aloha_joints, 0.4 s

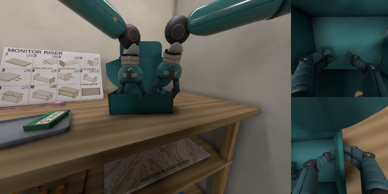R joints 118 58 -88 103 74 -70 169, 597 -105 46, 41 3 -91, -3 -100 -4, 16, tips 0 -17 145, 12 16 146, -12 17 146. L joints 136 39 -114 85 -65 61 -30, 556 32 20, 7 0 -100, -7 -100 0, 31, tips 0 25 145, 12 -27 147, -12 -19 146. Torso joints 380. Base. Head -3 13. Camera 187 -4 136, 97 -5 -22, -5 -100 0
[2.379, 0.674, -1.996, 1.483, -1.143, 1.056, -0.526, 0.25, 0.000, 0.025, 0.145, 0.012, -0.027, 0.147, -0.012, -0.019, 0.146, 2.056, 1.008, -1.535, 1.800, 1.288, -1.218, 2.951, 0.13, 0.000, -0.017, 0.145, 0.012, 0.016, 0.146, -0.012, 0.017, 0.146, 0.380, 0.000, 0.000, 0.000, -0.047, 0.229]

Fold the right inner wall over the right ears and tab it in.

[2.377, 0.664, -2.026, 1.484, -1.140, 1.032, -0.529, 0.39, 0.000, 0.035, 0.148, 0.012, -0.024, 0.146, -0.012, -0.042, 0.150, 2.008, 1.120, -1.510, 1.844, 1.337, -1.039, 2.853, 0.00, 0.000, 0.014, 0.127, 0.012, -0.009, 0.134, -0.012, -0.009, 0.135, 0.379, 0.000, 0.000, 0.000, -0.047, 0.228]
